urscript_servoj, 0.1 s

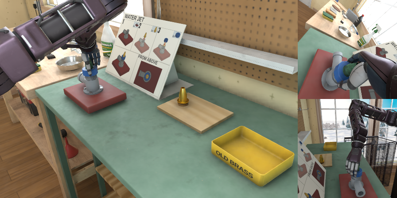R joints 111 23 -125 100 75 -33 50, 536 9 124, -1 -1 -100, 78 63 -1, 52, tips 12 8 104, 17 73 105, 3 72 105, -11 66 102, -24 67 91. Torso joints 680. Base. Camera -213 -718 515, 75 47 -47, 50 -87 -7
servoj([1.9347, 0.4024, -2.1844, 1.7418, 1.3124, -0.5692, 0.8732])
rq_move(91)
set_thumb([0.012, 0.008, 0.104])
set_index([0.017, 0.073, 0.105])
set_middle([0.003, 0.072, 0.105])
set_ring([-0.011, 0.066, 0.102])
set_little([-0.024, 0.067, 0.091])
set_torso([0.680])
set_base([0.000, 0.000, 0.0000])

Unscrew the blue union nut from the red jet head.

servoj([1.8527, 0.4553, -2.0896, 1.6346, 1.7426, -0.5339, 0.1056])
rq_move(137)
set_thumb([0.014, 0.024, 0.103])
set_index([0.017, 0.062, 0.105])
set_middle([0.004, 0.065, 0.104])
set_base([0.000, 0.000, -0.0004])
